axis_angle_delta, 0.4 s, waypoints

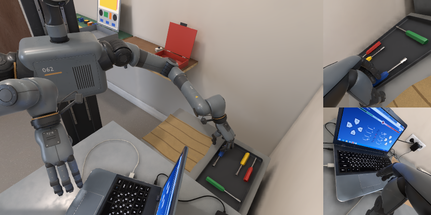R 500 -68 266, 0 0 -100, 100 0 0, 96, tips 17 -13 122, 29 106 123, 6 107 125, -18 107 121. L 509 544 42, -10 -5 -99, -91 -40 11, 30, tips 17 -24 123, 26 -70 124, 6 -70 124, -13 -40 67. Base. Camera 862 -8 753, -65 39 -65, 47 88 6

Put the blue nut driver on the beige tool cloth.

right position: 0.0 0.0 0.0
left position: 0.5 0.2 -0.6; rotation: -0.58 0.71 -0.39 0.3; gripper: 3.0; thumb: 0.0 0.1 0.0; index: 0.0 0.0 0.0; middle: 0.0 0.0 0.0; ring: 0.0 0.0 0.0
